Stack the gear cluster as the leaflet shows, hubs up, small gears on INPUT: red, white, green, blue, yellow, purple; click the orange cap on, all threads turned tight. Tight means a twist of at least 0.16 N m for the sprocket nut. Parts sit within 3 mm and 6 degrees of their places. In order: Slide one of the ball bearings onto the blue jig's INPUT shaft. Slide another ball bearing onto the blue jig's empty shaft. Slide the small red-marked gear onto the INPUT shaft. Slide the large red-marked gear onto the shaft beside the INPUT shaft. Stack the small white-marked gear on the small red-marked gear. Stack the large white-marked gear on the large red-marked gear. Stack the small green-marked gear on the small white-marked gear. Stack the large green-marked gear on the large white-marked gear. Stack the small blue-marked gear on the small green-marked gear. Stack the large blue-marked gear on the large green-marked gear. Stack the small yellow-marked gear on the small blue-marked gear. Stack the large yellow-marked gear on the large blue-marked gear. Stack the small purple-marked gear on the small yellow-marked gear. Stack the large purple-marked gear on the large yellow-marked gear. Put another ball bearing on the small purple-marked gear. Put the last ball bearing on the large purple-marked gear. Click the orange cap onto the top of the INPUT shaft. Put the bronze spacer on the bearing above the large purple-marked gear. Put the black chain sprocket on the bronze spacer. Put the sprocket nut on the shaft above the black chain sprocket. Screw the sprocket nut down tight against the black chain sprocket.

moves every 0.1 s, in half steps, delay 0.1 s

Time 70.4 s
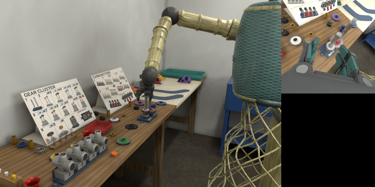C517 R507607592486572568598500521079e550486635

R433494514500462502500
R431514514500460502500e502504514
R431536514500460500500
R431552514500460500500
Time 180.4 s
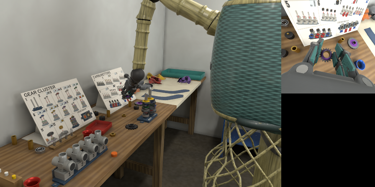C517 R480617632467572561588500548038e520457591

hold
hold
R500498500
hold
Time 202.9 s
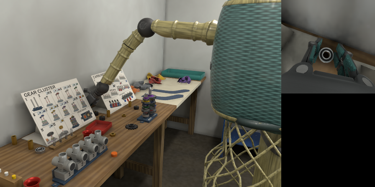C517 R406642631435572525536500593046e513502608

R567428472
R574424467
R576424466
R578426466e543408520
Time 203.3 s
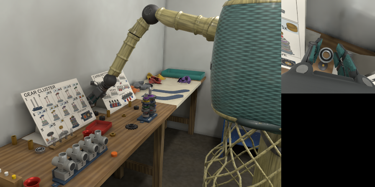C517 R421626624435572525536500593046e520482612

R578428468500502500500
R578428470500504500500
R583436473500514498500
R586448479500526498500
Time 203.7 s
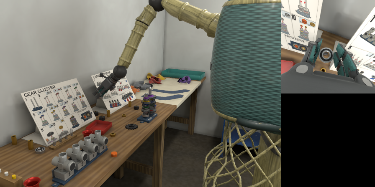C517 R439611618436572528540500592046e529463614

R581462486502536500500e507442463
R572474493502538500500e500454460
R567482500500540498500e493466456
R565486500500540498500e494472458
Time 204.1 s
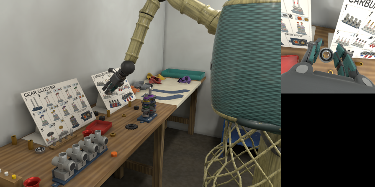C517 R455605616446572544563500578046e531453607

R564484498502540498500e494474462
R564484498502540500500e495478466
R564484498500540500500
R564486498500540498500
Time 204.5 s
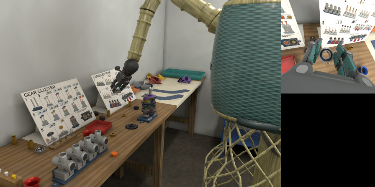C517 R469601616461572558583500556046e530448601

R564484498500540498500
R564484498502540500500
R564484498502540500500
R564486496500540498500
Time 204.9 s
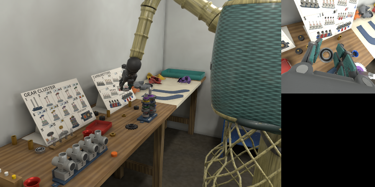C517 R483598616479572567595500530046e531444597

R562486497500538498500
R559486499500536500500
R552486498500532500500
R546488497500528500500
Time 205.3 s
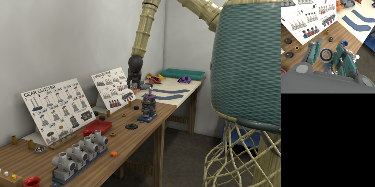C517 R495595615496572569600500505046e533441597

R536492497500524500500
R528494498502518498500
R518496499500512498500
R510496499500508500500
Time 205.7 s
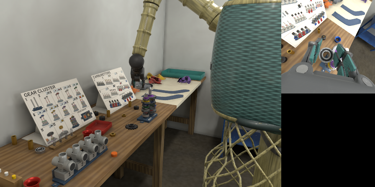C517 R502594615506572569600500491046e534440598

hold
R502498500
hold
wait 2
R511498494
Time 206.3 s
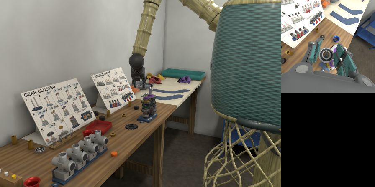C517 R502593615507572569599500490046e535440598

R525498488e505498505
R542500482e505496503
R551504478
R543518479
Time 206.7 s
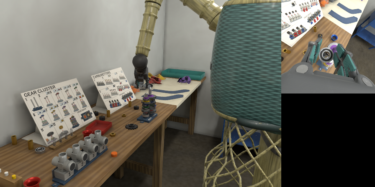C517 R510594611507572569599500490046e535439598

R526530486
R511534494
R504530497
R502526500
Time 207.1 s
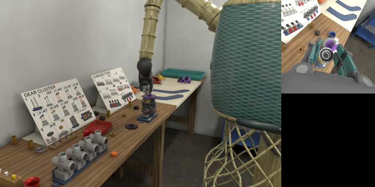C517 R514601610507572569599500490046e531444597

R502524498
R500524498
R500522500
R500514500
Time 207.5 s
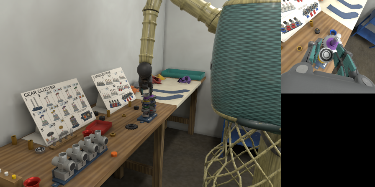C517 R514606610508572569599500489046e528449597

R500504500500500500510
R502500498500500500508
R502500498
hold
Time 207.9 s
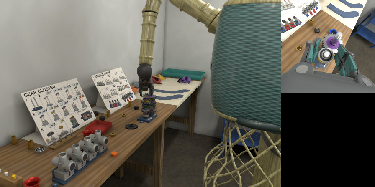C517 R514607610507572569599500489054e527450597

hold
R500500500
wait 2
R500486500
R500472500
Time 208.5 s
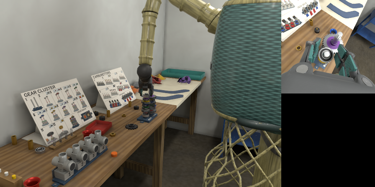C517 R514607610508572569599500490054e528449597

R500458498
R499452496
R484464490500496500500
R467482481500492500500
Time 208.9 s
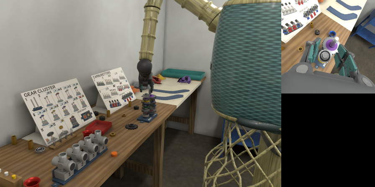C517 R513598609507572569599500490054e533441597

R440496465500484500500
R418500452500480500500
R408502443500478500500
R404502442500474502500
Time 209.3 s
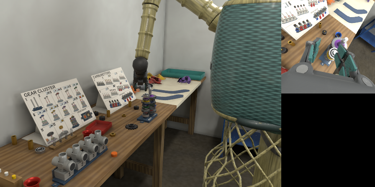C517 R499597601499572569600500502054e528443588

R404504442500474502500
R404504442500474500500
R404502442500474500500
R404502442500474500500
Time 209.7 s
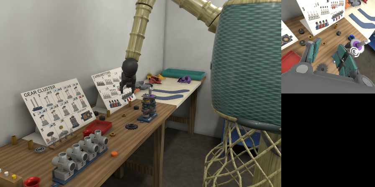C517 R478597589486572568598499521054e522446579

R404504442498474502500
R404504442498474502500
R404502442500474502500
R404502442500474500500
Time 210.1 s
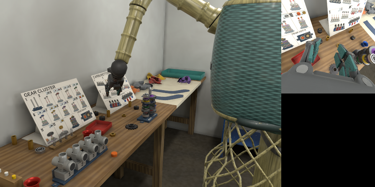C517 R457598576473572564592500539054e516451571

R409502445498476500500
R418502450498478502500
R433504460500482502500
R449502469500484502500
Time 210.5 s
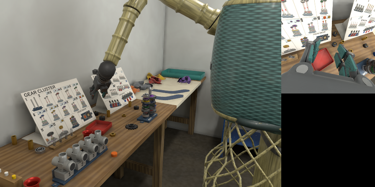C517 R438599565463572559585500553054e512456565

R464500479500488500500
R478498487
hold
R498500498498498502500
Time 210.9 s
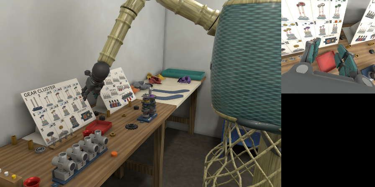C517 R431599560460572557581499558054e511458563

hold
hold
hold
hold
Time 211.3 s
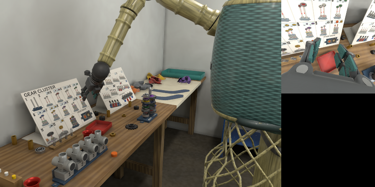C517 R431599560459572556581500559054e511458564

R500500502
hold
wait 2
B500500505
B500500519
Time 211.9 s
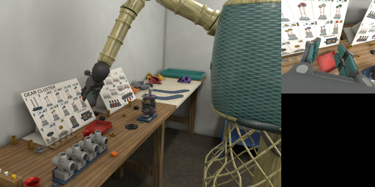C517 R431599561459572556581500559054e511458563

B500500537
R499500492 B500500549
B500500550
B500500540
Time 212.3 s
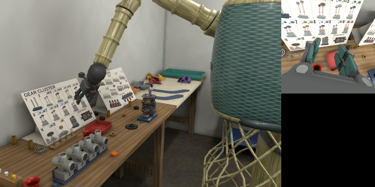C517 R424599537452572550573501568054e502458547

R501498504 B500500521
R501498508500500500500
R501500508
hold
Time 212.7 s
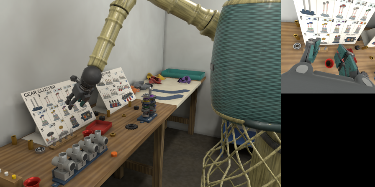C517 R422599526450572548569500572054e500458542

hold
hold
hold
hold
